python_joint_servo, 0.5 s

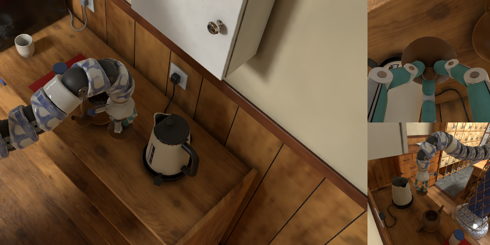R joints -30 19 30 13 -147 39 133, 838 -299 192, 0 0 -100, 79 62 0, 15, tips 0 -15 146, 14 9 147, -13 7 146. Torso joints 705. Camera 328 -906 1459, 44 31 -84, 69 -71 10
arm.servo_j([-0.530, 0.329, 0.530, 0.220, -2.563, 0.687, 2.324])
arm.gripper.move(0.015)
arm.move_thumb(0.000, -0.015, 0.146)
arm.move_index(0.014, 0.009, 0.147)
arm.move_middle(-0.013, 0.007, 0.146)
torso.move(0.705)

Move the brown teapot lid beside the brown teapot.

arm.servo_j([-0.651, 0.389, 0.486, 0.157, -2.782, 0.646, 2.330])
arm.gripper.move(0.001)
arm.move_thumb(0.000, -0.006, 0.142)
arm.move_index(0.002, 0.001, 0.140)
arm.move_middle(-0.003, 0.002, 0.141)
